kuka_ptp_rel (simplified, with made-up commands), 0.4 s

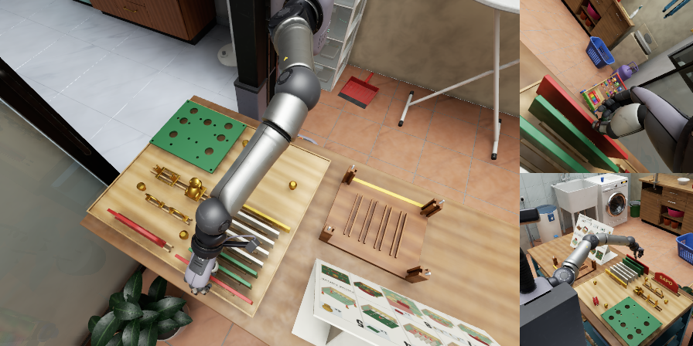R joints 117 57 -74 56 67 -33 -20, 157 -782 103, 1 1 -100, -4 -100 -1, 15, tips 13 25 105, 20 53 105, 5 53 105, -9 34 55. Torso joints 748. Base. Camera 311 -789 748, -24 42 -88, 89 46 -3

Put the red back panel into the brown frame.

PTP_REL {A1 -0.10, A2 0.25, A3 0.13, A4 -0.30, A5 -0.13, A6 -0.02, A7 0.10}
